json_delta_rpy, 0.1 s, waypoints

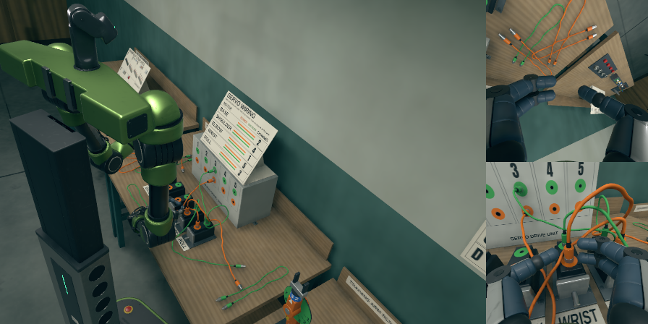R 423 -2 128, 86 -50 -12, -50 -87 5, 24, tips 0 -20 127, 12 22 130, -12 22 130. L 572 422 343, 33 41 -85, -37 88 29, 30, tips 0 24 129, 12 -23 131, -12 -23 131. Base. Camera -517 -889 1359, 69 43 -59, 59 -80 11

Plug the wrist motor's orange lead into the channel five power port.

{"right": {"position": {"x": -10.0, "y": 4.7, "z": 69.5}, "rotation": {"roll": 0.4, "pitch": 0.1, "yaw": -0.1}, "grip": 0.23, "thumb": {"thumb_x": 0.0, "thumb_y": -4.0, "thumb_z": 2.0}, "index": {"index_x": 0.0, "index_y": 1.4, "index_z": -0.2}, "middle": {"middle_x": 0.0, "middle_y": 1.4, "middle_z": -0.2}}, "left": {"position": {"x": -0.1, "y": -0.3, "z": 0.2}, "rotation": {"roll": 0.0, "pitch": 0.3, "yaw": -0.5}, "thumb": {"thumb_x": 0.0, "thumb_y": 0.0, "thumb_z": 0.1}, "index": {"index_x": 0.0, "index_y": -0.3, "index_z": 0.1}, "middle": {"middle_x": 0.0, "middle_y": -0.1, "middle_z": 0.1}}, "base": {"forward": -0.2, "left": 0.1, "turn_left": 0.0}}
